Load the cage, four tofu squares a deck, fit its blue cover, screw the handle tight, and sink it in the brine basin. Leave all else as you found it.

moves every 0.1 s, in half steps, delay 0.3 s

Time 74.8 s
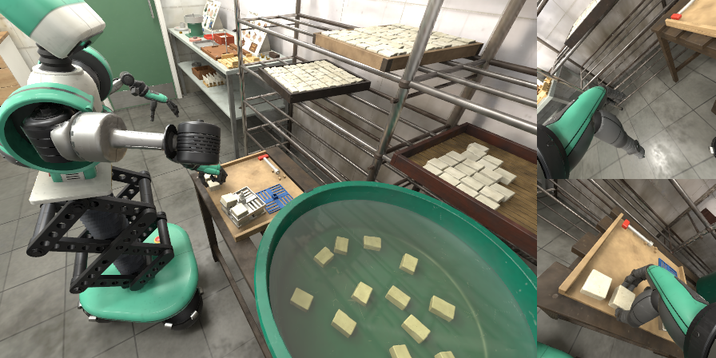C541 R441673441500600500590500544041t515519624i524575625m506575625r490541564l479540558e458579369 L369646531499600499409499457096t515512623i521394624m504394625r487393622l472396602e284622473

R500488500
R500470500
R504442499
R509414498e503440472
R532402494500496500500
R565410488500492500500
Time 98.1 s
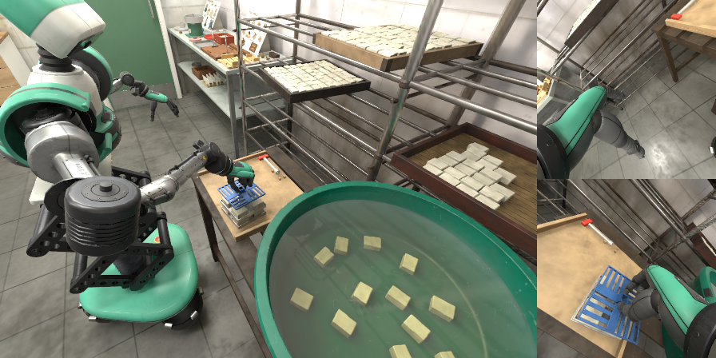C541 R474648407501600502580498561006t515531624i516560625m507545562r490543556l478542551e435574312 L369646531499600499409499457096t515512623i521394624m504394625r487393622l472396602e284622473

R500512500
R500512500
R498512500
R498512500
R500508500
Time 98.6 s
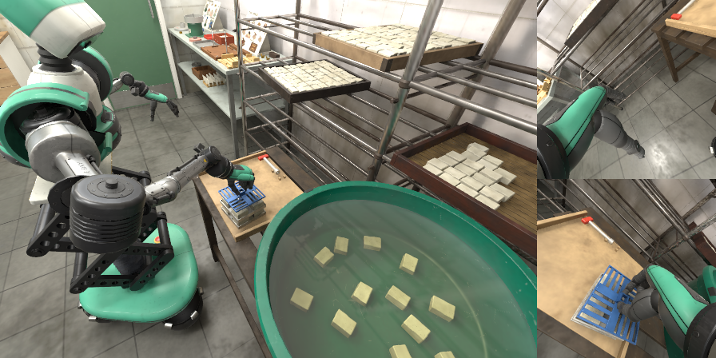C541 R474651407502600502580498561006t516531624i516560625m507545562r490543556l478542551e436574313 L369646531499600499409499457096t515512623i521394624m504394625r487393622l472396602e284622473

R500504500
hold
hold
R500508500
R500514500t501512496i502487496
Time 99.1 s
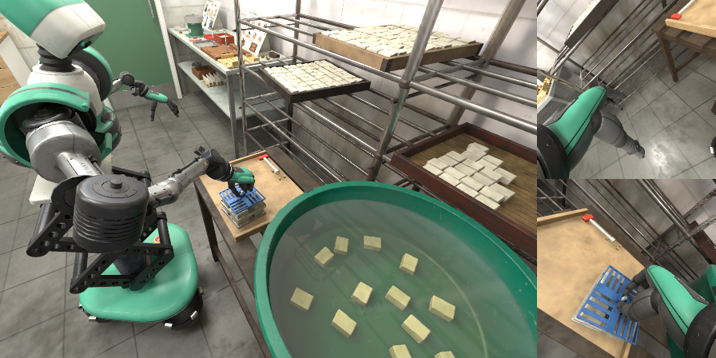C541 R474654407502600502580498561006t516531624i516560625m507545562r490543556l478542551e436574314 L369646531499600499409499457096t515512623i521394624m504394625r487393622l472396602e284622473

R498512500t500504499i500496499
R498504500t500499500i500501500
Rt500499500i500501500
Rt500498500i500501500
Rt500498500i500502500
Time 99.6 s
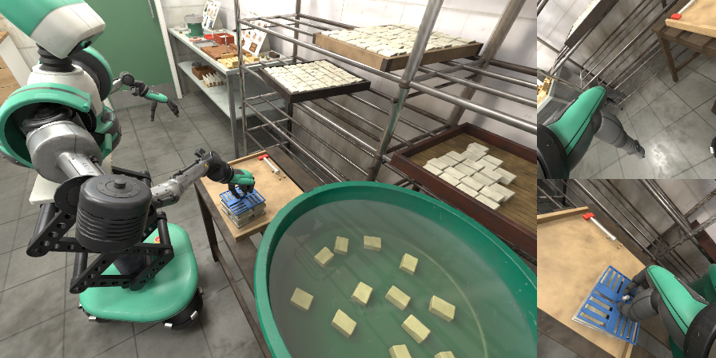C541 R474656407502600502580498561007t516531624i515561626m507545562r490543556l478542551e437575314 L369646531499600499409499457096t515512623i521394624m504394625r487393622l472396602e284622473

Rt500494500i500506499m500500502r500499501l500499501
Rt500491500i500511499r500500503l500500503
Rt500494500i500508500m500500505r500499504l500499504
Rm500500506r500496505l501498506
R502496500m500500506r500498506
R502480500m500500505r500500504l500500502
